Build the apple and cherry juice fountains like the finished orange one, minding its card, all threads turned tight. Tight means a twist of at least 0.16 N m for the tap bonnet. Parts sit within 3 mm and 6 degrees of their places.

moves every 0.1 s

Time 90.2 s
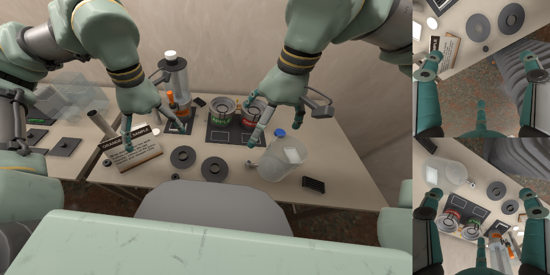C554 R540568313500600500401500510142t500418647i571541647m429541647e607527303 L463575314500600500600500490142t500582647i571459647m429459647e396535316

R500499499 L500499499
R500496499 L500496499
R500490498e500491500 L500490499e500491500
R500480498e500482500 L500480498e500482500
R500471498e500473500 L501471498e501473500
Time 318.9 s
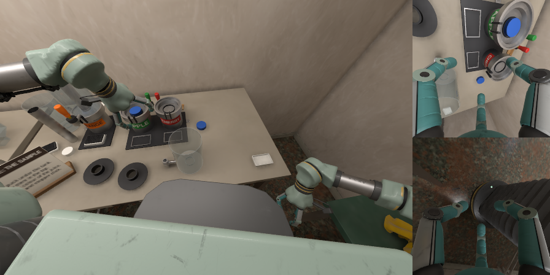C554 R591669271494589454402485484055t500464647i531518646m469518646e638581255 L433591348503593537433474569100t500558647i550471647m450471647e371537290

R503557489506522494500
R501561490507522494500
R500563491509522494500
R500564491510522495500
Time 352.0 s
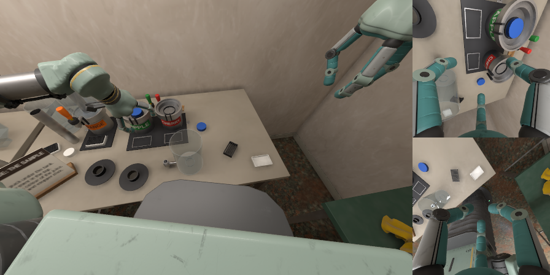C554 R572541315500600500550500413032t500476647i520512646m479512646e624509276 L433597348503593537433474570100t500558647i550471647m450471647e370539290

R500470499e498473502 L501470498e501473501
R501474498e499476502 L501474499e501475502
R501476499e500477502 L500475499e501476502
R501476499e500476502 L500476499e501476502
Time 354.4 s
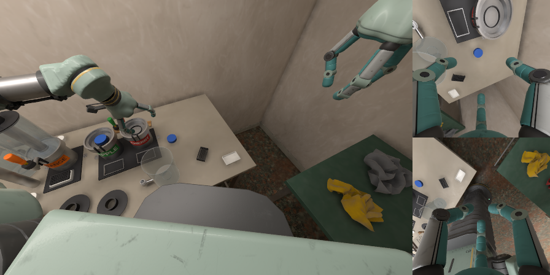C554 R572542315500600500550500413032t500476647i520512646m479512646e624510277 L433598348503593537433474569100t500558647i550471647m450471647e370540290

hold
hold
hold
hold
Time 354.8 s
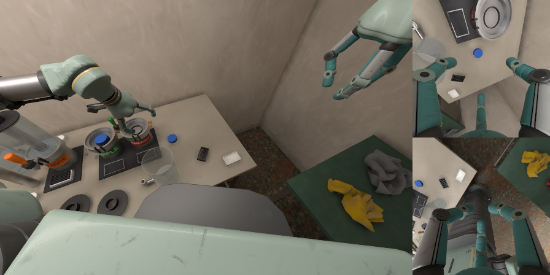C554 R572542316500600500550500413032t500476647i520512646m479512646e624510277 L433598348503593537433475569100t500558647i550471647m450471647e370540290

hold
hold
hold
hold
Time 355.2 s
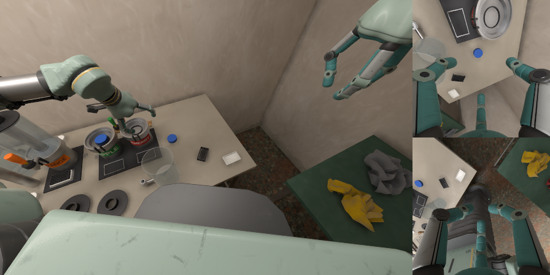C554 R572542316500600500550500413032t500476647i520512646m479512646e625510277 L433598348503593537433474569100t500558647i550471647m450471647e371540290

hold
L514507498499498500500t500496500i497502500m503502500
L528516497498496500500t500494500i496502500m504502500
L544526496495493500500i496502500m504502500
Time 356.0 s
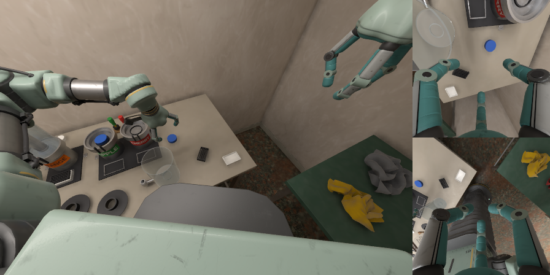C554 R572542316500600500550500413032t500476647i520512646m479512646e624510277 L457614346498596526422482560088t500553647i544474647m456474647e388545311

L560536495489484499500t500499500i497502500m503502500e563524543
L560536494489484498500i503498500m497498500e560528535
L559536495489484497500e558533528
L557538495490485497500m496498500
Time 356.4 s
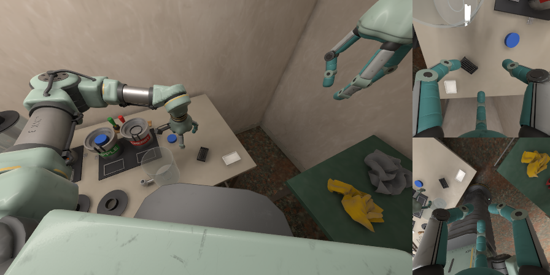C554 R572542315500600500550500413032t500476647i520512646m479512646e624510277 L477627345496599513412490546087t500551647i544475646m456474647e409554325

L554541496491485496500
L547546496492487496500
L539549497493488496500
L526548497495491497500
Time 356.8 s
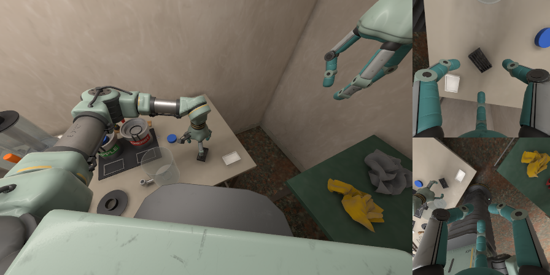C554 R572542315500600500550500413032t500476647i520512646m479512646e624510276 L492640344498600503406497533088t500552647i545474646m455474647e425567328

L515542498497494498500
L505527499
L501513499499499499500
L499503499
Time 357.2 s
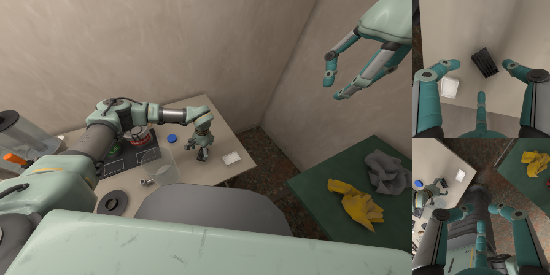C554 R572542315500600500550500413032t500476647i520512646m479512646e624510276 L496652343500600500404500528088t500552647i545474646m455474647e430576327

hold
hold
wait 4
L498499499
L497499499
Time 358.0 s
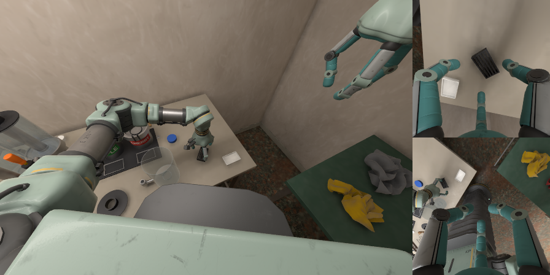C554 R572542315500600500550500413032t500476647i520512646m479512646e624510276 L496652343500600500404500528088t500552647i545474646m455474647e430576327

hold
hold
hold
L503509505501499500500
L506520511501498500500
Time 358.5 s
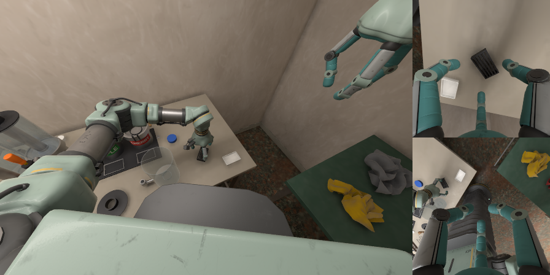C554 R572542315500600500550500413032t500476647i520512646m479512646e624510276 L496653344500600500404500528088t500552647i545474646m455474647e429577327

L507533511
L505539508500498500500
L502537502
L500530500
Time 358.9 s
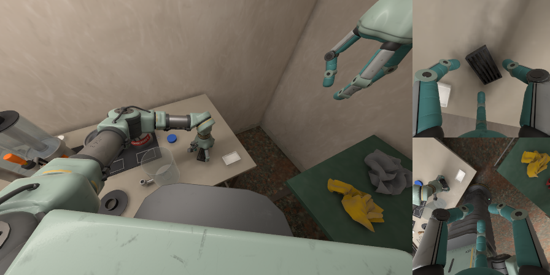C554 R572542315500600500550500413032t500476647i520512646m479512646e624510276 L498665347500600499403500526088t500552647i545474646m455474647e435584325

L499517499
L498508499
hold
hold
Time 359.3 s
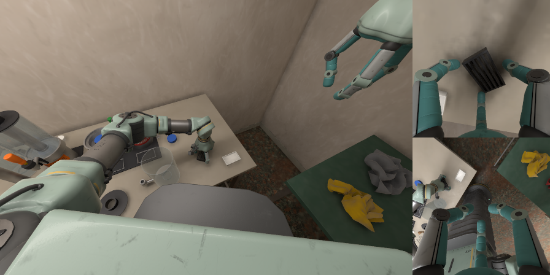C554 R572542315500600500550500413032t500476647i520512646m479512646e624510276 L498670347500600500403500526088t500552647i545474646m455474647e436587324

hold
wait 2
Lt500492500i493504500m507504500
Lt500488500i490506500m511506500
Lt500488500i490506500
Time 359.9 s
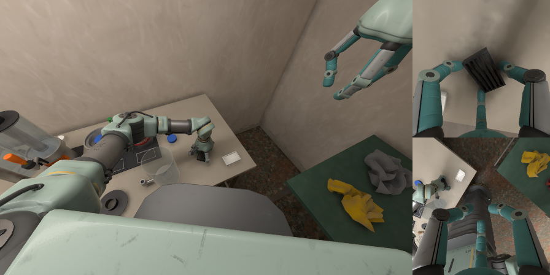C554 R572542315500600500550500413032t500476647i520512646m479512646e624510276 L498670347500600500403500526071t500543647i538478646m462478647e436587324

Lt500497500i496503500m504502500
Lt500493498i491506498m509505498
Lt500488497i485509496m515509496
L500494499t500486496i485509495m516510495
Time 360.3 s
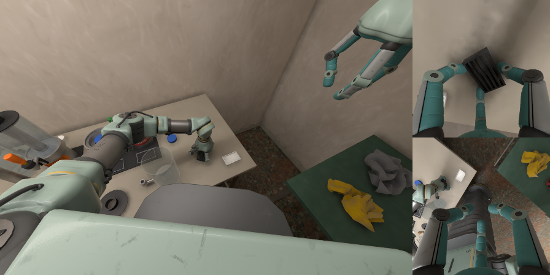C554 R572542315500600500550500413032t500476647i520512646m479512646e624510276 L498670347500600500403500526060t500540647i531480646m469480646e436587324

L501485498500502500500t500483496i487510496m513511496
L508476495500506500500t500485497i493510498m506510498
L521471489500513500500t500488498i498509500m501509500
L536474482500521500500t500490498i502507500m497507500
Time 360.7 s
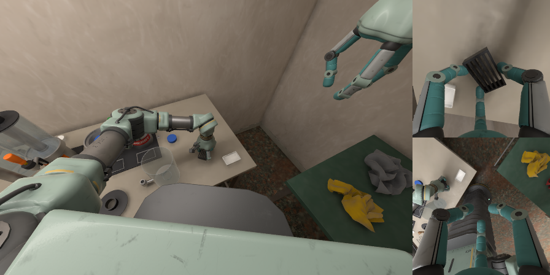C554 R572542315500600500550500413032t500476647i520512646m479512646e624510276 L502663345500600500406500534055t500541647i527481646m473481646e437584325

L549480476500530500500t500492499i499504500m501503500
L556486472500535500500t500493499i501502500m500502500
L560490471500538500500t500494499i502502500m499501500
L560491471500538499500t500495499m498502500
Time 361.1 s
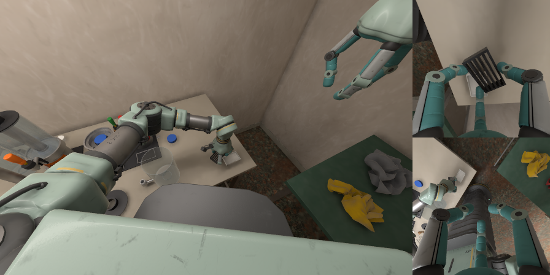C554 R572542315500600500550500413032t500476647i520512646m479512646e624510276 L521658336500600500427500569057t500541647i528480646m472480646e452580327

L559492471500536499500i503502500m497502500
L553492474500530499500t500496499m497502500
L545493477500522500500i503501500m497502500
L532494484500513500500i501502500m499503500
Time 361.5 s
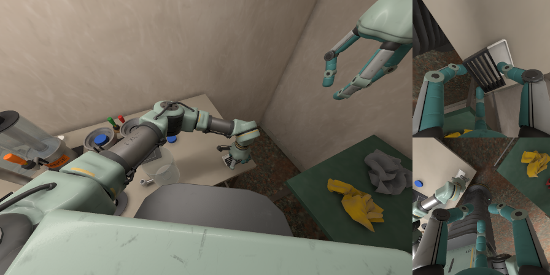C554 R572542315500600500550500413032t500476647i520512646m479512646e624510277 L539656328500600500455500589059t500541647i529480646m470480646e470577325

L517496490t500493499i497504499m503504499
L505498496500502499500t500490498i492507498m508507498
Lt500489498
Lt500491498i495505498m505505498
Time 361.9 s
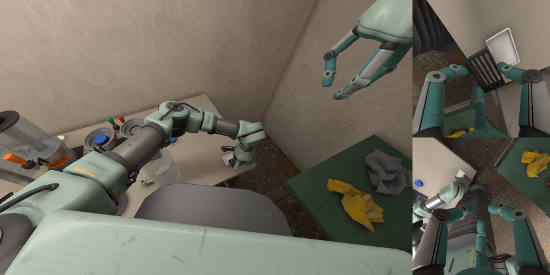C554 R572542315500600500550500413032t500476647i520512646m479512646e623510277 L542656327500600500458500591056t500540647i527481646m473480646e474577324

L499498499t500492498i499503499m501503499
Lt500494499i501502500m499502500
Lt500495499i502502500m498502500
Lt500496499m498502500
